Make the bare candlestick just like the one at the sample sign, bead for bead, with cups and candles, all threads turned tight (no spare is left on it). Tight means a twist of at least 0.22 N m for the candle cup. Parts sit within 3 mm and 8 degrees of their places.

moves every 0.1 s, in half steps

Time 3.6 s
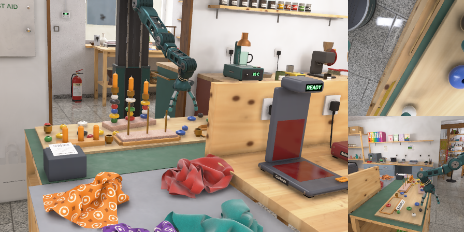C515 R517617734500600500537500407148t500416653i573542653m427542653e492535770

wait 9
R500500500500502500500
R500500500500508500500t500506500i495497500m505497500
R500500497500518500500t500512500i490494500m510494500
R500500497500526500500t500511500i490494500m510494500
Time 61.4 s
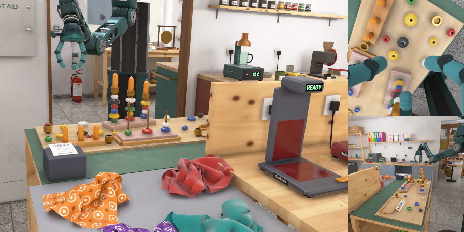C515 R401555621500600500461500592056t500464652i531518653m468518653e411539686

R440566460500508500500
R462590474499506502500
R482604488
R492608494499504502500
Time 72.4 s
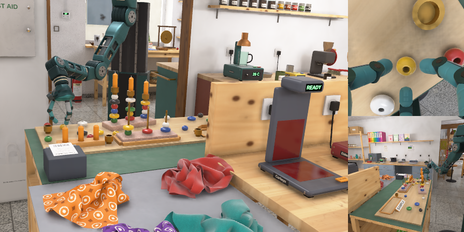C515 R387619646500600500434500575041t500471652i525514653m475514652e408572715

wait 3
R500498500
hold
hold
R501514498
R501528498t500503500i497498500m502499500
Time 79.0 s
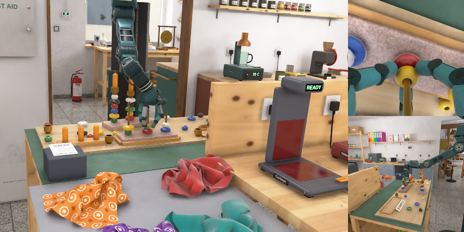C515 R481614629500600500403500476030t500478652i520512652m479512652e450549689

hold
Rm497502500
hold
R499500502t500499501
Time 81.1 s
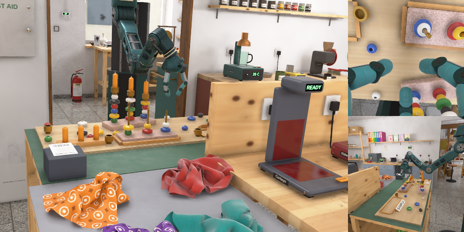C515 R504582651500600500400500499041t500472652i525514653m475514652e464561702

R573524571501516498500
R565546562501516498500
R554566554500512500500
R537586537500510500500
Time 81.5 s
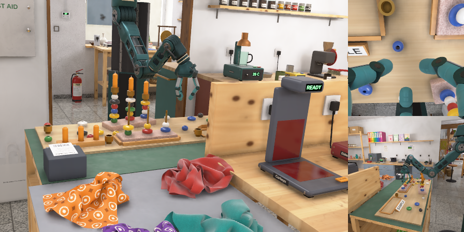C515 R520590666500600500401500511041t500471652i525514653m475514652e470568714

R519598521500508500500
R508602506
R502598501500504500500
R500580500
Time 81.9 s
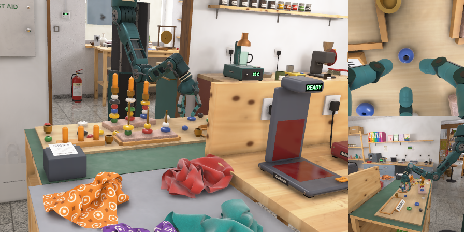C515 R522609669499600500401499515041t500471652i525514653m475514652e467574721

R500558500498502499500
R500530500
hold
hold
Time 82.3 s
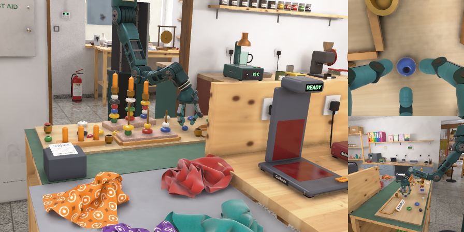C515 R522619669500600500401500516041t500471652i525514653m475514652e466576723

R499514502
R499528502t500502500i497498500m502499500
R499532502t500504500i495497500m504498500
R500524500t500504500
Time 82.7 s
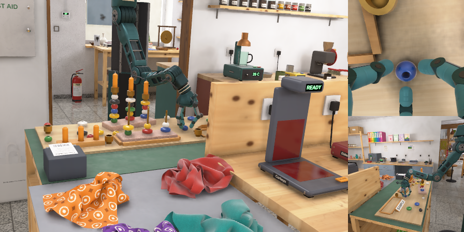C515 R522623669500600500401500516038t500473652i523513653m476514652e465577723

R500516500t500504500i495497499m504498500
R500510500t500504500i495497499m504498500
Rt500504500i495497500m504498500
Rt500499500i501500500m501499500
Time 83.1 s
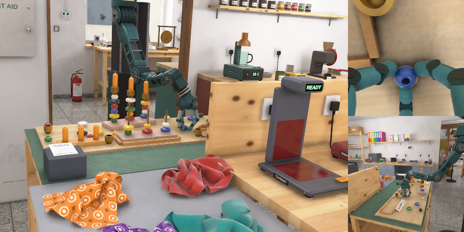C515 R522626669500600500401500516027t500478653i518510653m480511653e465577724

Rt500505497i493496496m508496496
Rt500512494i484491491m515491492
Rt500512495
Ri486492493
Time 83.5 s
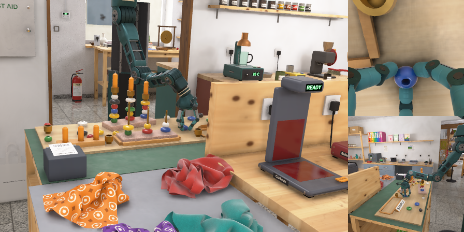C515 R522626669500600500401500516025t500479651i517510652m482511652e465577724

hold
R500496500
R500486500
R500460500
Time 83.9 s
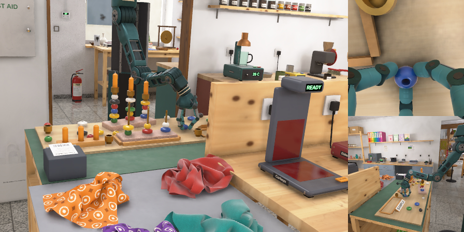C515 R522624669500600500401500516025t500479651i517510652m482511652e465577724

R500430500
R501406498500498500500
R498396499i485491492m515491492
R494392495t500513495i483490491m517490491
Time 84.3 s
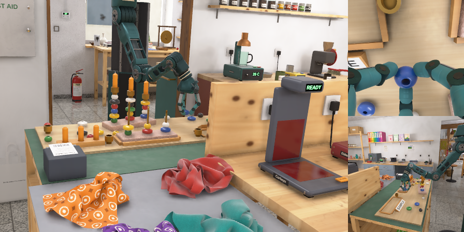C515 R522604669500600499401500515025t500479651i517510652m482511652e467574721

R484394488502498501500t500514494i481489489m519489489
R467402474502496501500t500515493i480488488m520489489
R448416459502494501500
R434436445502494501500
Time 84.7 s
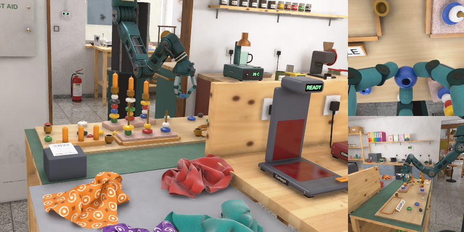C515 R514585663500600499401500512024t500479651i517510651m482511651e469567712

R425454437500494500500t500512495i483490491m517490491
R417470434500492500500t500510496i486492493m514492493
R414480431502492501500
R415488430502492501500
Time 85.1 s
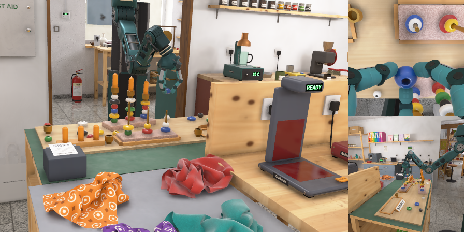C515 R497579649500600500400500507025t500479652i517510652m482511652e461561701

R415492430500494500500
R415494430500494500500
R414494431500494500500
R414494431500492500500
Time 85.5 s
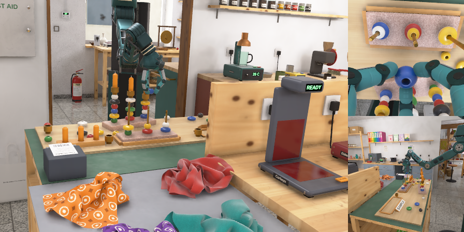C515 R479578634500600501400500502025t500479652i517510652m482511652e451553692

R415494430499492502500
R420500434497494500500t500511495i485491492m515492492
R428506440498494499500t500513494i483490490m517491491
R450518460500494500500t500514494i481489489m519489490
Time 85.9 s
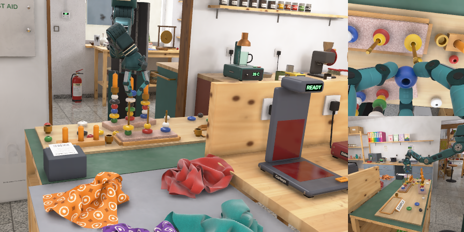C515 R464578622500600501400500497024t500479652i517510652m482511651e442541684

R475524480499496502500t500515493i480488488m520489489
R492520494
Rt500510496i486492493m514492493
hold
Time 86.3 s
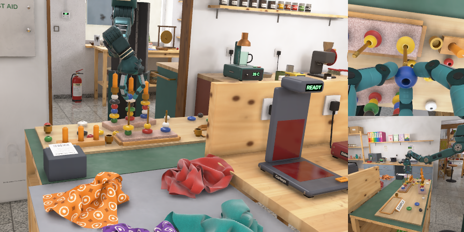C515 R461582619500600500400500496024t500479652i517510652m482511651e440539682

hold
R502506501
R502512501
R502518501
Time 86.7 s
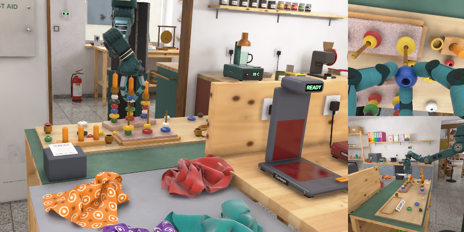C515 R461583619500600500400500496025t500479652i517510652m482511652e440540683

R502522501
R500526500
R500534500
R500554500
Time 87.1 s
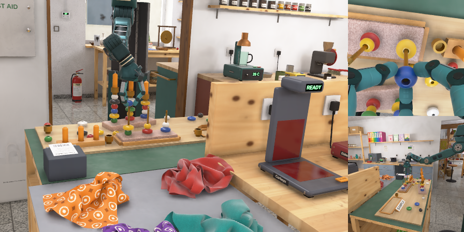C515 R461588619500600500400500496025t500479652i517510652m482511651e440541683

R500574500
R500584500
R500580500t500512495i484491491m516491492
R500554500t500514494i482490490m518490491
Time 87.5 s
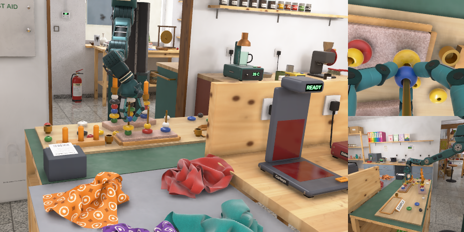C515 R461607620500600501400500496024t500479652i517510652m482511651e440543684

R498526499t500511495i485492492m515492493
R498508499t500504499i495497498m505497498
R500502500t500499500i501500500m499500500
Rt500498500i501501500
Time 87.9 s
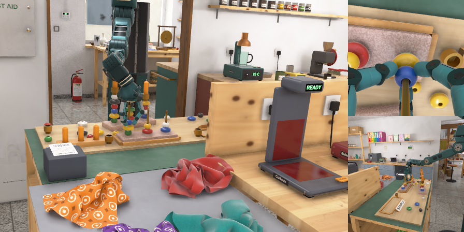C515 R461608619500600500400500496027t500478652i518510652m481511652e440542684

Rt500498500i501501500m499501500
Rt500498500i502501500m498501500
Rt500496500i503502500m497502500
R500500500t500497500
Rt500498500i504502500m498501500
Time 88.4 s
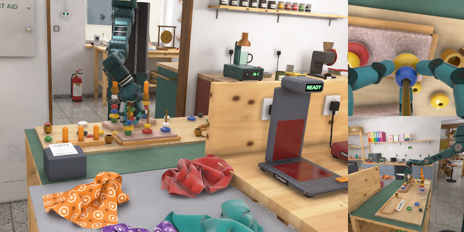C515 R461608619500600500400500496034t500474652i521512652m478513652e440542684

R500482500t500496500i505503500m496502500
R500448500500502500500t500491500i509505500m492505500
R500416500
R499396502500504500500
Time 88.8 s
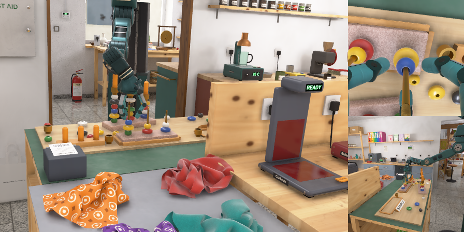C515 R461599619500600500400500496051t500466652i529517652m471517652e440544685

R517402508t500498500
R545422521
R576448533
R596470540503498500500
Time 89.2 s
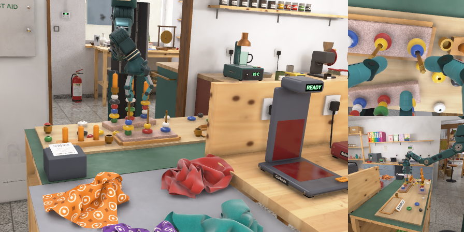C515 R470582623500600499400500498055t500464652i531518652m469518652e445544685

R602488548501496498500
R601496553500496500500
R596504559500496500500
R591508565500496500500
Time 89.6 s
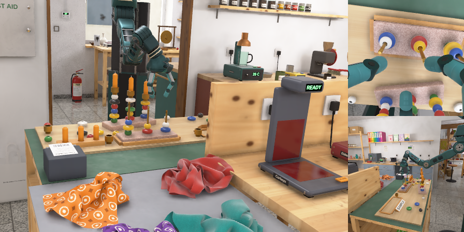C515 R491580634500600500400500495055t500464652i531518652m469518652e456550691

R585516573501496498500
R583522576501496498500
R578526578500496500500
R574528580500496500500
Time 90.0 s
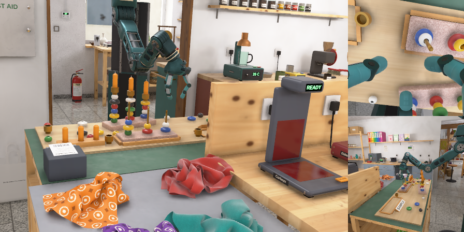C515 R508585649500600500400500492055t500464652i531518652m469518652e465558701

R572530583501494498500
R569532583501490498500
R568534585500490500500
R567534586500492500500
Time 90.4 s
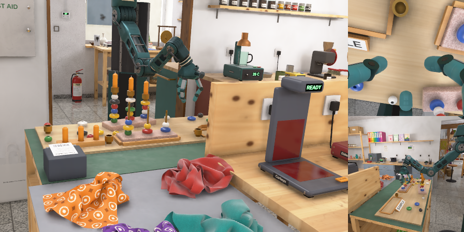C515 R523591667500600500401500487055t500464652i531518652m469518652e472565712

R565534585500494500500
R565536585500494500500
R564538587
R564536587501496498500
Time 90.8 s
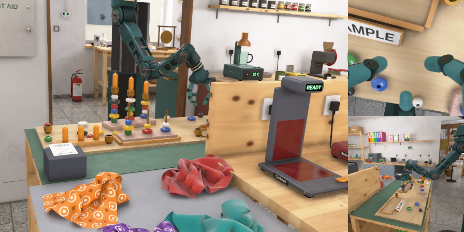C515 R535598683500600499401500483055t500464652i531518652m469518652e477570723

R564536587501496498500
R564538587
R561546584500496500500
R557554576
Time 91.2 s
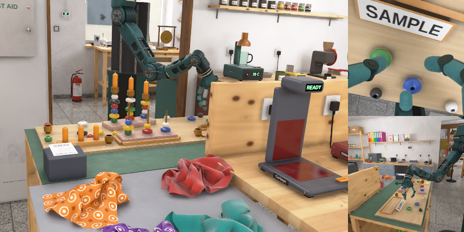C515 R550607703500600500402500480055t500464652i531518652m469518652e481573733

R542558559
R525556536501498498500
R510542513
R503520502
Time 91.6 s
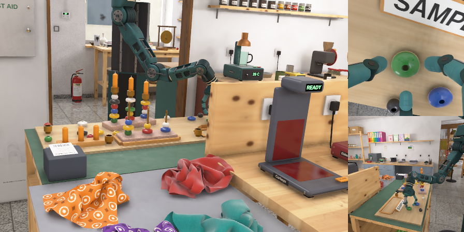C515 R557618712499600500402499479055t500464652i531518652m469518652e482573737

R500504500
hold
hold
R499514502
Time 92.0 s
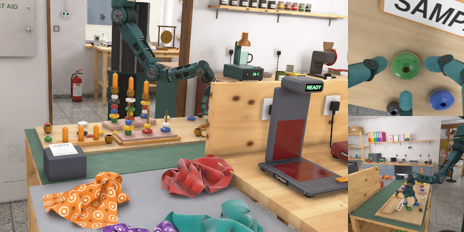C515 R557619712500600500402500479055t500464652i531518652m469518652e482574738

R499528502t500502500i498499500m502499500
R499532502t500505500i496498500m504498500
R500524500
R500516500t500504500i496498500m504498500
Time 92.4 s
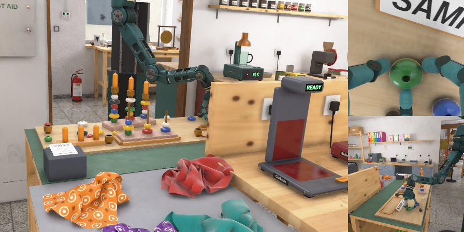C515 R557625712500600500402500479047t500468652i528516652m472516652e481574738

R500510500t500504500i496498500m504498500
Rt500504500i496498500m504498500
Rt500504500i501500500m504498500
Rt500502499i497498499m503498499
Rt500508497i488493495m511493495
Rt500515494i480488491m519489491
Rt500517493i478487489m521488489
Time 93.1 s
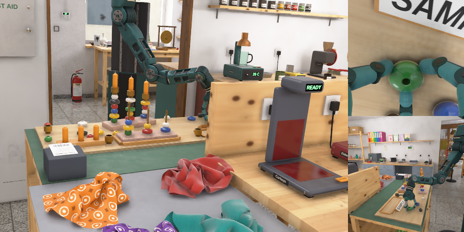C515 R557626712500600500402500479038t500473652i524514652m476514652e481575738

Ri479488490
R500494500
R500486500m521488490
R500458500
R500428500
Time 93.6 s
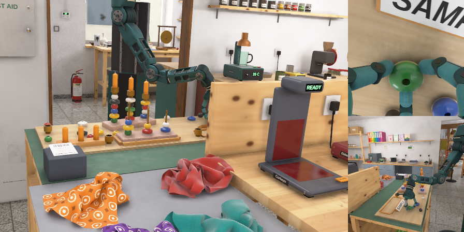C515 R557622712500600500402500479038t500473652i524514652m476514652e481574738

R498402499
R495392496
R484392482
R471398466
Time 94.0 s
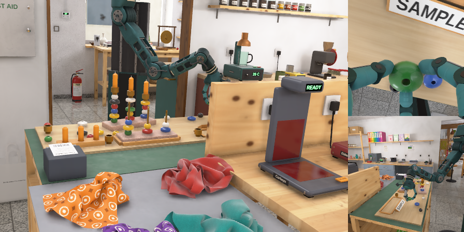C515 R555601711501600500402501479038t500473652i524514652m476514652e485571735

R453416447
R438436433
R427456421
R425470417
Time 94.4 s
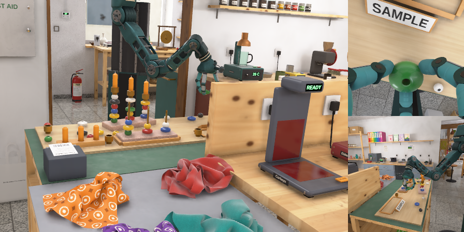C515 R544587698501600500402501479038t500473652i524514652m476514652e483568726

R425484415
R423492413
R422496415500502500500
R422496415
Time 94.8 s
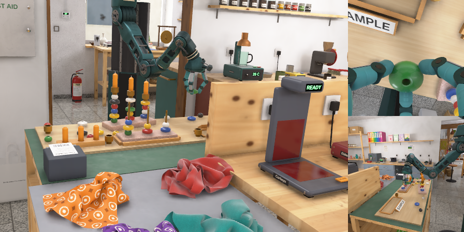C515 R528584680501600500402501479038t500473652i524514652m476514652e475567716

R422496415499502502500
R424494416
R424496416500502500500
R424496416500502500500
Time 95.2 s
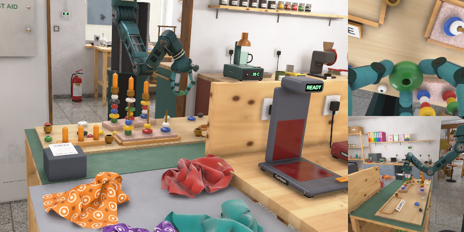C515 R513583664501600500402500480038t500473652i524514652m476514652e467563706

R421498416
R422496415499502502500
R424496416
R425496417
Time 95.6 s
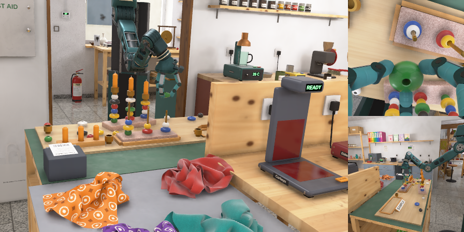C515 R495583644500600500402500482038t500473652i524514652m476514652e458556696

R427500419
R433506426
R453518450
R476526476500498500500
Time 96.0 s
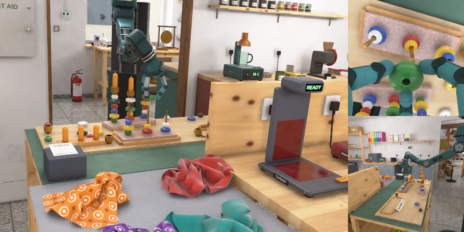C515 R482585630500600501402500482038t500473652i524514652m476514652e451547688

R493520492i479489491
Ri479490491
R500500500i479490490
Ri479490490
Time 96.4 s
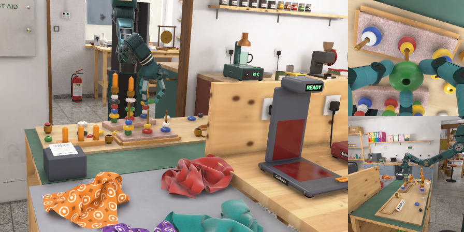C515 R481587629500600501402500481038t500473652i524514652m476514652e451546687

Ri479490490
R498506499i479490490
R500512500i479490490
R500518500i479490490
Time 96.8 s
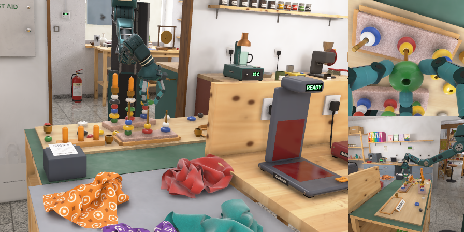C515 R480588628500600501402500481038t500473652i524514652m476514652e450547687

R500520500i479490490
R500526500i479490490
R500532500i479490490
R500542500i479490490
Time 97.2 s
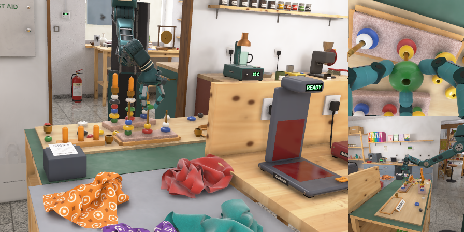C515 R481594628500600501402500481038t500473652i524514652m476514652e450548688

R500552500i479490490
R500558500t500515494i479490490
R500556500i479490490
R500538500i479490490
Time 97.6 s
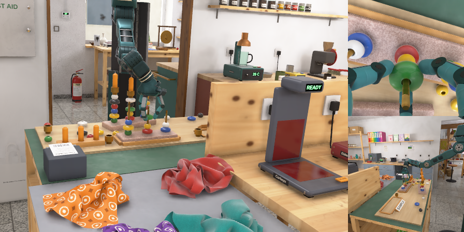C515 R481604628500600501402500481038t500473652i524514652m476514652e450550689

R500520500t500512496i484492493m516491493
R500508500t500504499i494497498m506497498
Rt500499500i501500500m499500500
Rt500499500
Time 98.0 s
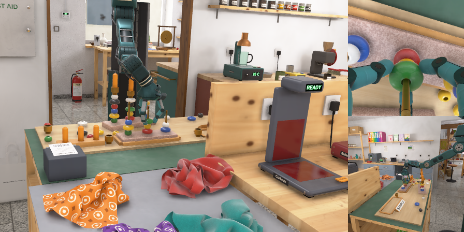C515 R481608628500600500402500481041t500472652i525515652m474515652e450550689

Rt500498500i501501500m499501500
Rt500498500i502501500m499501500
Rt500495500i505503500m496503500
Rt500495500m495503500
Rt500496500m497502500
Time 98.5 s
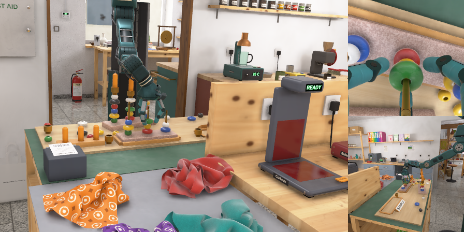C515 R481608628500600500402500481052t500466652i530517652m470517652e450550689

hold
R500480500500502500500t500499500
R500448500500506500500t500499500
R498418499500508500500
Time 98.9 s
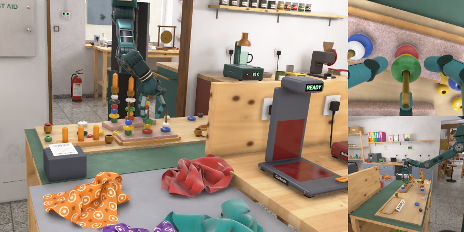C515 R481601628500600500401500483054t500465652i531518652m469518652e450550690

R497400500500510500500
R478404505500516500500
R450424508500526500500
R425456514500532500500t500505500i496498500m504498500
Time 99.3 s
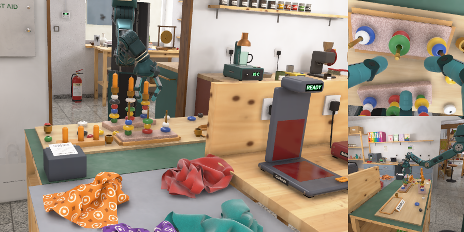C515 R474583629500600499400500498054t500464652i531518652m470518652e448551689

R411484516502536501500
R408504516502538501500t500505500i496498500m504498500
R408516516502538501500t500501500i499499500m501499500
R409520517500538500500t500506499i493496498m507496498
